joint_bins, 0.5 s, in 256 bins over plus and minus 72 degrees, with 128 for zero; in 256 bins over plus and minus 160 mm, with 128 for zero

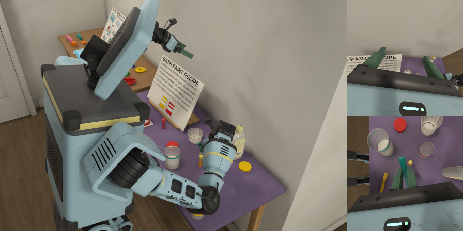R joints 52 13 -42 87 60 -91 124, 462 -11 152, -7 49 -87, 97 22 4, 13. L joints 76 57 -35 115 58 -80 -148, 552 309 487, 80 -16 -58, -20 -98 0, 98. Torso joints 500. Base. Camera -165 -832 1127, 39 69 -61, 87 -49 0

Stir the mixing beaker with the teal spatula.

134 124 109 114 105 122 129 0 128 128 128 128 128 128 128 228 128 128 128 128
